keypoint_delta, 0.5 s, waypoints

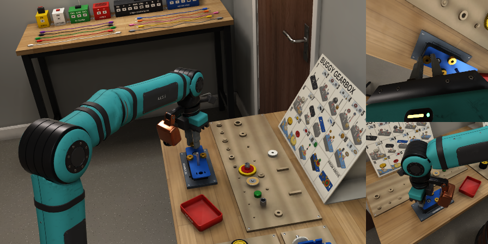R -53 859 1249, 0 100 1, 72 0 -69, 20. Camera 928, -5 53 85, 99 10 0

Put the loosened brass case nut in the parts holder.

R505487502516500489483500511
